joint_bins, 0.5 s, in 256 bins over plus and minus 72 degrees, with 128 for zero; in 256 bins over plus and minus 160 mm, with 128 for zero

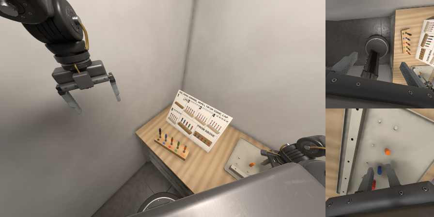R joints 71 99 -127 100 -35 -5 23, 165 -648 88, 0 1 -100, 90 -43 0, 32. L joints 138 18 -110 109 -69 47 -164, 430 119 543, -8 -2 -100, 25 -97 0, 110. Torso joints 890. Base. Camera 128 -20 786, 67 -17 -72, -24 -97 0

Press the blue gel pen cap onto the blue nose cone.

111 124 131 120 142 135 127 74 128 128 128 129 128 128 128 255 128 128 128 128
